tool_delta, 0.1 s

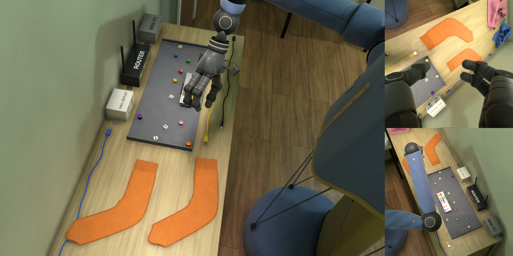R 93 835 750, -20 87 -46, -58 -48 -66, 69, tips 0 -54 177, 15 37 167, -15 37 167. Camera 1098, 6 79 62, 100 -8 0

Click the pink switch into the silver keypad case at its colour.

R491492507512486470481t500511492i500490493m500490493
